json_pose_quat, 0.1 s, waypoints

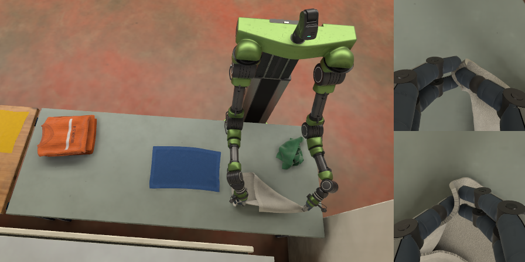R 681 -150 883, 23 0 -97, -67 -72 -16, 0, tips 0 -10 146, 12 7 148, -12 5 148. L 681 269 884, 23 -1 -97, 62 -77 15, 0, tips 0 4 140, 12 -6 144, -12 -6 144. Base. Camera 986 -404 2599, -40 -2 -91, -9 100 2
{"right": {"position": [0.681, -0.150, 0.883], "rotation": [0.043, -0.922, 0.370, -0.106], "gripper": 0.000, "thumb": [0.000, -0.010, 0.146], "index": [0.012, 0.007, 0.148], "middle": [-0.012, 0.005, 0.148]}, "left": {"position": [0.681, 0.269, 0.884], "rotation": [0.042, 0.935, 0.335, 0.109], "gripper": 0.000, "thumb": [0.000, 0.004, 0.140], "index": [0.012, -0.006, 0.144], "middle": [-0.012, -0.006, 0.144]}, "base": [0.000, 0.000, 0.000]}

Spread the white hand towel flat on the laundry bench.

{"right": {"position": [0.726, -0.151, 0.835], "rotation": [0.036, -0.920, 0.379, -0.090], "gripper": 0.001, "thumb": [0.000, 0.021, 0.129], "index": [0.012, -0.016, 0.135], "middle": [-0.012, -0.018, 0.136]}, "left": {"position": [0.726, 0.269, 0.836], "rotation": [0.035, 0.935, 0.340, 0.093], "thumb": [0.000, -0.010, 0.132], "index": [0.012, 0.008, 0.137], "middle": [-0.012, 0.007, 0.138]}}
